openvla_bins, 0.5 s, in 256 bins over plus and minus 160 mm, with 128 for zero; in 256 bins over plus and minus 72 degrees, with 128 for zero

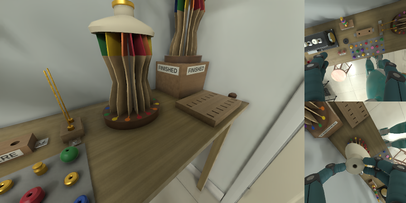R -27 -297 232, 0 89 45, 6 45 -89, 35, tips 0 -28 130, 12 24 131, -12 24 131. L -382 -152 -43, 0 89 46, 95 -15 29, 126, tips 0 75 145, 12 -74 147, -12 -74 147. Base. Head -19 27. Camera 972, 0 -89 -45

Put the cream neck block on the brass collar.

98 134 114 128 128 128 42 128 128 128 128 128 128 128 128 128 128 128 128 128 128 128 255 128 128 128 128 128 128 128 128 128 128 128 128 128 128
